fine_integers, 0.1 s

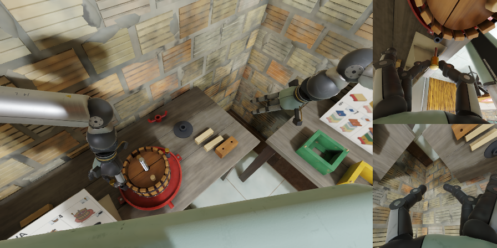R 503 -436 329, 42 -3 -91, 8 100 0, 34, tips 0 -27 145, 23 103 129, 0 25 146, -23 98 133. L 325 228 233, -27 19 -94, -57 -82 0, 12, tips 0 15 145, 23 -81 144, 0 -15 146, -23 -78 145. Base. Camera 124 -12 872, 54 -8 -84, -15 -99 0
50306,-43577,32874,1094,27083,-254,3441,0,-2687,14495,2303,10267,12899,0,2524,14636,-2303,9791,13326,32493,22751,23307,-28658,8945,4903,1237,0,1497,14450,2303,-8125,14402,0,-1510,14634,-2303,-7766,14480,0,0,0

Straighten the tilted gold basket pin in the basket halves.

50278,-43534,32908,1094,27087,-257,3485,0,-2681,14502,2303,10260,12907,0,2533,14630,-2303,10251,12860,32692,22359,22953,-28620,8860,4272,22,0,-360,13579,2303,-8087,14421,0,1386,13136,-2303,-7823,14494,13,-18,-2
